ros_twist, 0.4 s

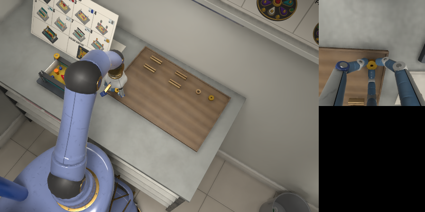R 496 135 877, 0 0 -100, 48 88 1, 20, tips 0 -18 146, 16 9 146, -16 8 146. Base. Camera 39 -266 2079, 38 15 -91, 53 -85 7

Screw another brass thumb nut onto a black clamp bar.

twist: {linear: {x: -0.016, y: 0.018, z: 0.098}, angular: {x: 0.00, y: 0.00, z: 0.26}}
gripper: {position: 0.005}
thumb: {thumb_x: 0.000, thumb_y: -0.005, thumb_z: 0.001}
index: {index_x: 0.006, index_y: 0.001, index_z: 0.003}
middle: {middle_x: -0.002, middle_y: 0.002, middle_z: 0.002}
cmd_vel: {linear: {x: 0.000, y: 0.000}, angular: {z: 0.000}}
